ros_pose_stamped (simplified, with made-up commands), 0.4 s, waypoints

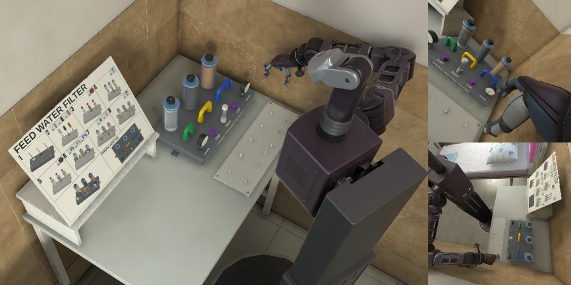R 499 -291 193, 0 0 -100, 91 41 0, 60, tips 12 3 105, 20 76 105, 6 76 105, -8 33 55, -18 33 50. Base. Camera -347 673 1475, 46 -39 -80, -57 -82 7
pose: {position: {x: 0.4994, y: -0.2907, z: 0.1930}, orientation: {x: 0.543, y: 0.840, z: 0.001, w: 0.000}}
gripper: {position: 0.0601}
thumb: {thumb_x: 0.0122, thumb_y: 0.0030, thumb_z: 0.1046}
index: {index_x: 0.0200, index_y: 0.0756, index_z: 0.1051}
middle: {middle_x: 0.0056, middle_y: 0.0759, middle_z: 0.1051}
ring: {ring_x: -0.0079, ring_y: 0.0334, ring_z: 0.0551}
little: {little_x: -0.0181, little_y: 0.0328, little_z: 0.0499}
base: {forward: 0.0000, left: 0.0000, turn_left: 0.000}

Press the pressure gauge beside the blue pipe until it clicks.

finished: true
